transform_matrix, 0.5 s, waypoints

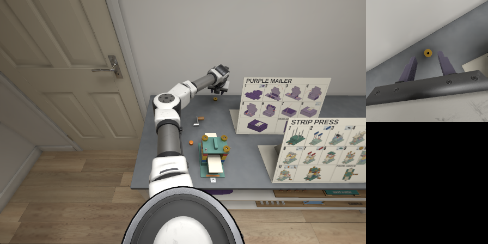R 978 -212 91, 48 -15 -86, -29 -96 0, 50. Base. Head 0 50. Camera 247 0 671, 64 0 -77, 0 -100 0
matrix: 0.825 -0.294 0.482 0.978 -0.253 -0.956 -0.150 -0.212 0.505 0.002 -0.863 0.091; gripper: 0.050
base: 0.000 0.000 0.000
head: 0.001 0.874

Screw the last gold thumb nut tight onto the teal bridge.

matrix: 0.825 -0.295 0.482 0.996 -0.254 -0.955 -0.150 -0.216 0.504 0.001 -0.863 0.020
